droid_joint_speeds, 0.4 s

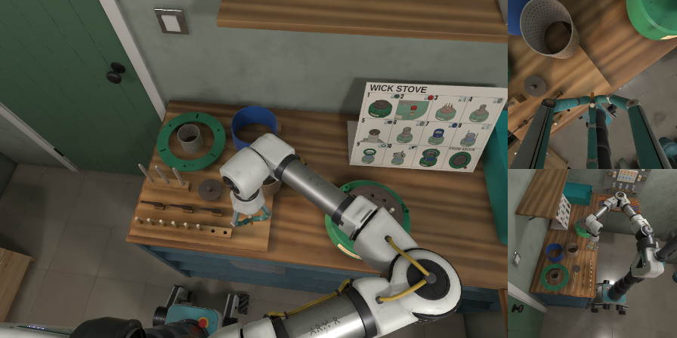R joints 96 68 -102 122 -92 83 32, 380 -247 1024, 0 0 -100, -93 -37 0, 6, tips 0 -9 199, 8 4 199, -8 4 199. Torso joints 458. Base. Camera 109 -330 1893, 44 10 -89, 14 -99 -4

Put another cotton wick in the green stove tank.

[0.06, 0.42, 0.06, -0.29, 0.05, 0.14, -0.82, 1.00, 0.000, 0.000, 0.000, 0.000, 0.000, 0.000, 0.000, 0.000, 0.000, 0.003, 0.000, 0.000, 0.000]
